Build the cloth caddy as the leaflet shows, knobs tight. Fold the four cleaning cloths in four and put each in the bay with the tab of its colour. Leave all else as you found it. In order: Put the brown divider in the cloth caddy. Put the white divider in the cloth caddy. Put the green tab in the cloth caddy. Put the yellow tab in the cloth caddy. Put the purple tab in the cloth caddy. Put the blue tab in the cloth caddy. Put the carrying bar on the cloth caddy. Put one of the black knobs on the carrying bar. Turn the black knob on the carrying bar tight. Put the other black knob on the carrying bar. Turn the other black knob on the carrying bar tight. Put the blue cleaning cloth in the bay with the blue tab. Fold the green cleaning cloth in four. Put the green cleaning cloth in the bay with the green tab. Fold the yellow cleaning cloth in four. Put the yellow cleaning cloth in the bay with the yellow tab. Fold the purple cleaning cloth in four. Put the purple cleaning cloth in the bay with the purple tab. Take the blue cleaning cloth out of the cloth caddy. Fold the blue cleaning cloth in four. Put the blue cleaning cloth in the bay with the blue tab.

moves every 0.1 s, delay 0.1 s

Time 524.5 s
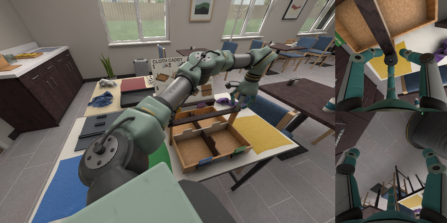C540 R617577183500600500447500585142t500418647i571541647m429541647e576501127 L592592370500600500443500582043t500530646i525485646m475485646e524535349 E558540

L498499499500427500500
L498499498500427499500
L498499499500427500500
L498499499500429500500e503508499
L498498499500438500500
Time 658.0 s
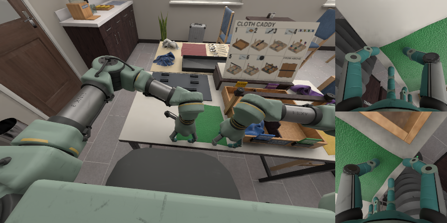C552 R564626307500600500488500401059t500462647i533519646m467519647e629561283 L517626312500600501505499600059t500538647i533481647m467481647e452554332 E505552

hold
hold
hold
L498499499
L497499499
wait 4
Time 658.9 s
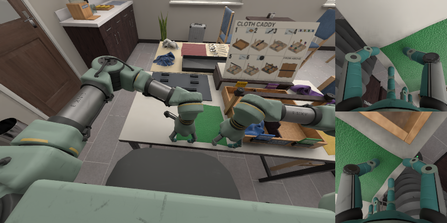C552 R564627307500600500488500401059t500462647i533519646m467519647e629561283 L517627312500600500505500600059t500538647i533481647m467481647e451554332 E505552

hold
R499500499 L499500499
R499501499 L499501500
R499502498 L499502500
R499502498 L499503500
R499502498 L499503500
R499502499 L499503499
R499502499
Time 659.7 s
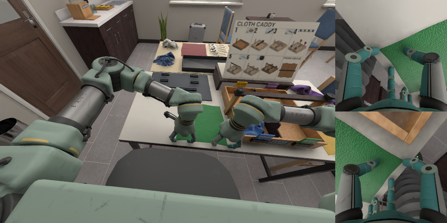C552 R564628307500600500488500401059t500462647i533519646m467519647e629562283 L517628313500600500505500600059t500538647i533481647m467481647e451555332 E505552

hold
L499500499
hold
hold
Lm499499500
hold
hold
Rt500499499 Lt500501500
R499500499
hold
hold
Rt500500501
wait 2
Ri500501500
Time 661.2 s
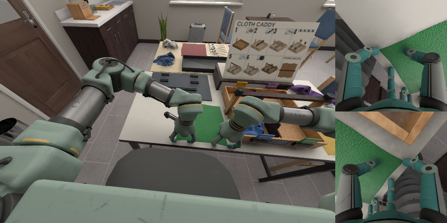C552 R564628307500600500488500401060t500462647i533519646m467519647e629562283 L517628313500600501505499600060t500538647i533481647m467481646e451555332 E505552

Lt500500501
Rt500501500i499500500m501499500 Li500501500
Rt500506498i493496498m508495498 L499500500t500495499i494504499m506503499
R499500500t500512497i485491496m515491495 Lt500490497i487508496m513508496
Rt500519494i477487491m523487491 L499500501t500483494i479512492m521512492
R499499501t500520493i477487489m523487489 Lt500498500i497501500m502501500
R499498501t500493503i509505504m490506504 L499499501t500494499i494503499m506503499
R499498501t500488506i516509508m484509508 Lt500506504i510494505m491495505
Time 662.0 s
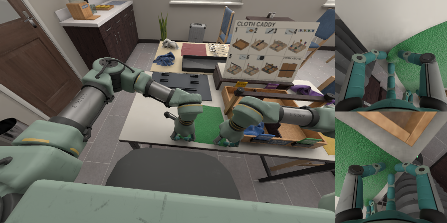C552 R564629307500600500488500401014t500481641i511507639m489507639e629562283 L517628313500600500505500600028t500525643i517490642m482490642e451555332 E505552

R499498501 L499499501
R499499501t500497501i505503502m495503502 L499499501t500504502i506497503m494497503
R500500502t500499501i502501501m498501501 Lt500502501i502499501m496498502
L499500502m498499501
R500500502t500506498i494496498m507496498 Lt500495498i492505497m506504498
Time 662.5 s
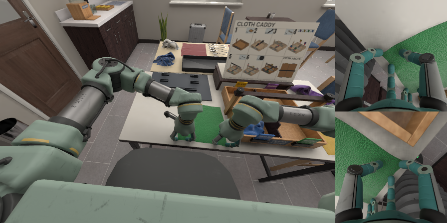C552 R564628308500600500488500401042t500471646i525515646m475515646e629562283 L517628314500600501506499600041t500529646i526485647m476486646e451555332 E505552

Rt500513496i485491494m515491494 L500500502t500488496i484509493m514508494
R499500501t500520492i477486488m524486488 Lt500481493i477514488m522513489
R499499501t500518492i479488488m521487488 L499499501t500482492i479512488m521512488
R499498501t500511496i487493494m513492494 Lt500488495i486508493m514508493
R499498501t500487507i513508509m488508509 L499499501t500495499i493503499m507503498
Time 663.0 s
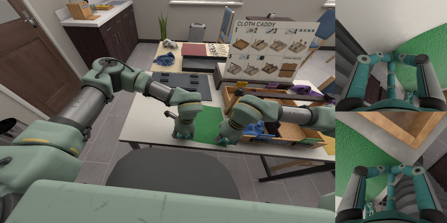C552 R564629308500600500488500401000t500491639i506502637m494502637e629562283 L517628314500600500506500600004t500513641i508496638m492496639e451555332 E505552

R499498501i514509509m486509509 L499499501t500497500i496502500m504502500
Rt500490505i511507507m489507507 Lt500496500m505502499
R499499501t500498501m495503502 L499499501t500497500i497501500m504501500
R500500501t500478503i490494498m511494498 L499499501t500498501i499500502m502500501
R500500502t500490498i467481489m532482489 L499499502t500500501i500499502m500499501
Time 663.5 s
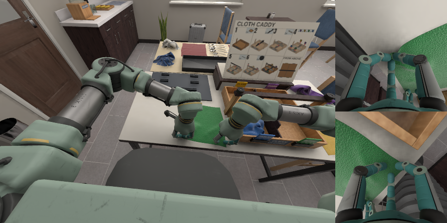C552 R564628309500600500488500401022t500481646i517509646m484509646e629562283 L517628315500600500505500600005t500513643i508496641m492496642e451555332 E505552

Rt500498496i463479483m536480483 Lt500499500m501500500
Rt500511494i469483481m530483481 L499499501i500500501m500500501
R499499501i470489478m531489478 L499499501t500499500i499501500m501501500
R499499501t500499504i509516501m491515501 L499499501t500495498i494504497m507504497
R499499501t500502505i508516502m493516502 L499499501t500490495i488507492m513507492
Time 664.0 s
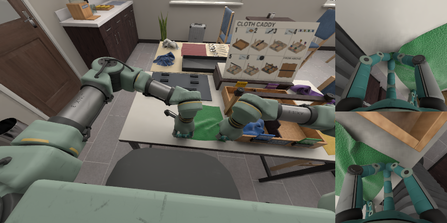C552 R564629310500600500488500401012t500478642i505491645m495491645e629562284 L517628316500600500505500600006t500513644i509495643m491495644e451555332 E505552

R499499501t500504504 L499499501t500484492i482511487m519511487
R499499501t500509501i503505501m497505501 L499499501i481511487m519510487
Rt500503499i493497498m507497498 L500499501t500484491i481512486m519509486
R499500500t500509494i482490490m518490490 L500499501i481513486
R499500501t500516490i474485482m526485482 L500499501
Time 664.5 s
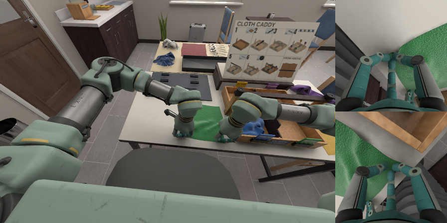C552 R564628311500600500488500401005t500484646i507504645m493504645e628562284 L517628317500600500505500600002t500510644i507494643m493498643e451555332 E505552

Ri476487482m524487482 L499499501
R499499501i477490483m523490483 L499499501
R500498501t500495504i500504503m500504503 L499499501
Rt500497504i498503503m502503503
Rm503502502
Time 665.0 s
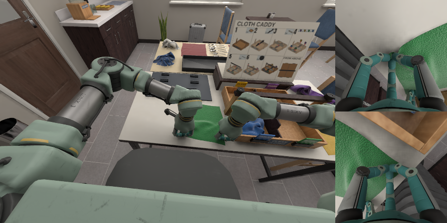C552 R564629311500600500488500401000t500487643i506499645m495499645e628562284 L517628317500600500506500600002t500511644i507494643m493498643e450555332 E505552

Rt500502501i495500500m506500500
Rt500504500i494500499
R499501499t500505500i494500499 L499499500
Rt500505500
Rt500506500
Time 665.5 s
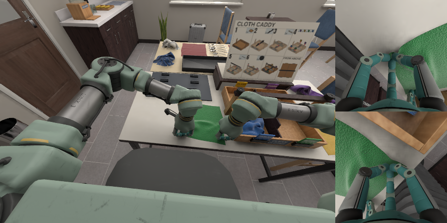C552 R564628312500600500488500401000t500488647i506500648m494500648e628561284 L517628317500600501505499600002t500511644i507494643m493498643e451555332 E505552

Rt500507499
Rt500508498
Rt500509498
Rt500509498
Rt500509498
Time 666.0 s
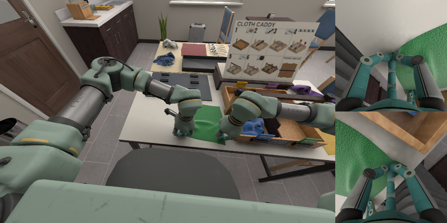C552 R564628312500600501488501401000t500491649i506502649m494502649e628561284 L517628318500600501505500600002t500511644i507494643m493498643e450555332 E505552

Rt500513493i484492491m516491491
Rt500521487i474485481m526485481
Rt500526482i468482473m532482473
hold
hold
Rt500525484
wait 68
R500501498 L497498497
L495496495
R500499498 L492495492
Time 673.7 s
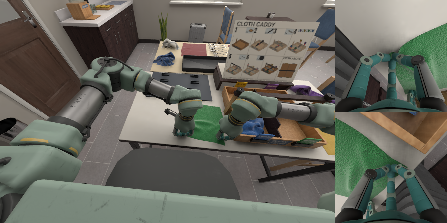C552 R564628312499600500488500401000t500494648i505503649m495503649e628561284 L517628317500600500506500600002t500511644i507494643m493499642e450555332 E505552

L491494491
hold
L495497495
L497498497
R499499499 Lm519506488
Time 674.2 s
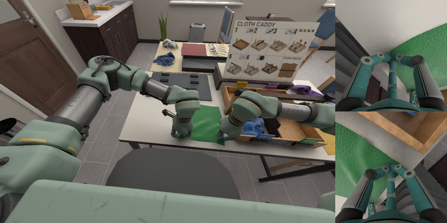C552 R564628312500600500488500401000t500494648i505503649m495503649e628561284 L515627315500600501505499600001t500510644i505494642m492501642e449554332 E505552

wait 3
R497499499 L497499498
R494499499 L494499498
R490499499 L489499498
R485499498t500524484 L484499498
R481499498 L480499498
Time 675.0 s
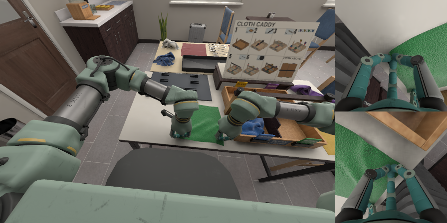C552 R562628312500600500488500401000t500494648i505503649m495503649e627562286 L513627315500600501505499600001t500510644i505494642m492501642e446554332 E505552

R479499498 L477499498
R478499498 L476499498
R477499499 L475499498
R477499499 L476498498
R477499498 L476498498
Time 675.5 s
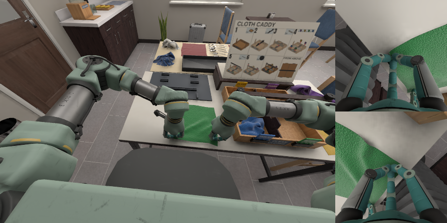C552 R555628311500600500488500401000t500494648i505503649m495503649e623563291 L505627314500600501505499600001t500510644i505494642m492501642e440553332 E505552

R477499498 L476498498
R477499498 L475499498
R477499498 L475499497
R477499499 L475499497
R477499499 L476498497
